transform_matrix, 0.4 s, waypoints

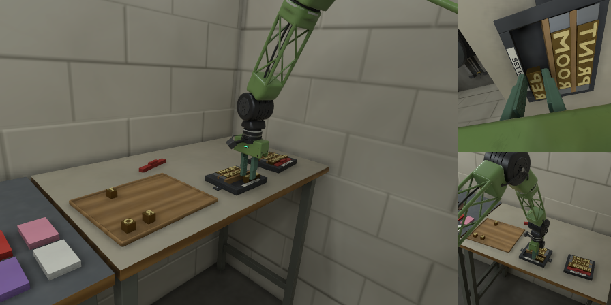R 900 -190 28, 0 0 -100, 100 -1 0, 29. Base. Camera 370 531 395, 62 -72 -30, -74 -67 8
matrix: 0.007 1.000 0.001 0.900 1.000 -0.007 -0.001 -0.190 -0.001 0.001 -1.000 0.028; gripper: 0.029
base: 0.000 0.000 0.000

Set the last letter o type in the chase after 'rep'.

matrix: 0.008 1.000 0.001 0.900 1.000 -0.008 -0.002 -0.140 -0.002 0.001 -1.000 0.060
